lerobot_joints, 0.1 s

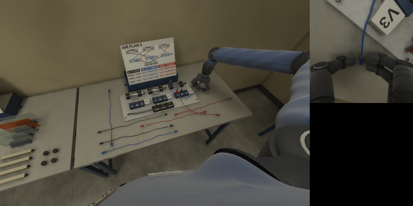R joints 70 63 -93 84 -63 -15 76, 758 -620 7, 13 -10 -99, 83 55 5, 24, tips 0 -24 158, 15 23 160, -15 22 160. Torso joints 885. Base. Head -16 53. Camera 127 -31 830, 57 -16 -80, -28 -96 0
{"j1.pos": 69.9, "j2.pos": 63.2, "j3.pos": -93.2, "j4.pos": 84.3, "j5.pos": -62.7, "j6.pos": -15.2, "j7.pos": 75.6, "grip.pos": 16, "thumb_x.pos": 0.0, "thumb_y.pos": -23.8, "thumb_z.pos": 158.5, "index_x.pos": 15.2, "index_y.pos": 22.8, "index_z.pos": 160.0, "middle_x.pos": -15.2, "middle_y.pos": 22.1, "middle_z.pos": 160.1, "t1.pos": 885.3, "forward.pos": 0.0, "left.pos": 0.0, "turn_left.pos": 0.0, "pan.pos": -16.5, "tilt.pos": 53.2}

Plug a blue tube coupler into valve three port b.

{"j1.pos": 69.6, "j2.pos": 62.9, "j3.pos": -93.1, "j4.pos": 83.7, "j5.pos": -62.3, "j6.pos": -15.3, "j7.pos": 75.6, "grip.pos": 16, "thumb_x.pos": 0.0, "thumb_y.pos": -23.8, "thumb_z.pos": 158.5, "index_x.pos": 15.2, "index_y.pos": 23.4, "index_z.pos": 160.0, "middle_x.pos": -15.2, "middle_y.pos": 22.6, "middle_z.pos": 160.1, "t1.pos": 885.3, "forward.pos": 0.0, "left.pos": 0.0, "turn_left.pos": 0.0, "pan.pos": -16.4, "tilt.pos": 53.2}
